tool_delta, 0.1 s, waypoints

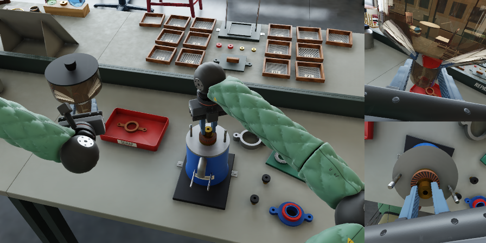R 53 800 731, 0 100 0, 97 0 24, 23. L -300 646 692, -19 16 97, 98 0 20, 47. Base. Camera 1016, -3 72 69, 100 4 0

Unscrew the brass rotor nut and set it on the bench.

R500500496500500495477 L500500500500500500490 B500500500
